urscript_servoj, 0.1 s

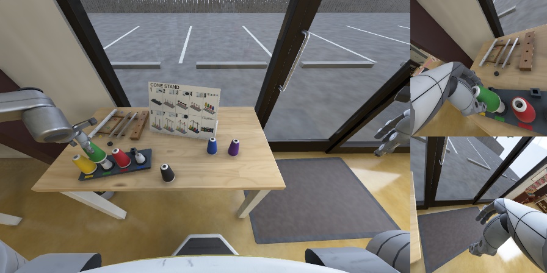R joints 106 127 -91 133 -105 87 -105, 364 -498 343, -1 0 -100, 64 -77 0, 60, tips 12 12 134, 26 89 136, 7 89 135, -11 43 71. L joints 77 99 -90 120 -124 69 -83, 492 482 180, 0 1 -100, -68 -73 0, 35, tips 14 -24 134, 26 -76 135, 7 -76 136, -11 -46 60. Torso joints 742. Base. Camera 132 -1 639, 67 -1 -74, -2 -100 0
servoj([1.8499, 2.2164, -1.5964, 2.3205, -1.8285, 1.5229, -1.8239]) # right
rq_move(106) # right
set_thumb([0.012, 0.012, 0.134]) # right
set_index([0.026, 0.089, 0.136]) # right
set_middle([0.007, 0.089, 0.135]) # right
set_ring([-0.011, 0.043, 0.071]) # right
servoj([1.3427, 1.7294, -1.5739, 2.0991, -2.1670, 1.2057, -1.4493]) # left
rq_move(168) # left
set_thumb([0.014, -0.024, 0.134]) # left
set_index([0.026, -0.076, 0.135]) # left
set_middle([0.007, -0.076, 0.136]) # left
set_ring([-0.011, -0.046, 0.060]) # left
set_torso([0.742])
set_base([0.000, 0.000, 0.0000])

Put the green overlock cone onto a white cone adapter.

set_thumb([0.012, 0.013, 0.134]) # right
servoj([1.3176, 1.7112, -1.5819, 2.0944, -2.1972, 1.1911, -1.4203]) # left
rq_move(204) # left
set_thumb([0.015, -0.039, 0.131]) # left
set_index([0.025, -0.070, 0.134]) # left
set_middle([0.007, -0.067, 0.133]) # left
set_base([0.000, 0.000, -0.0004])
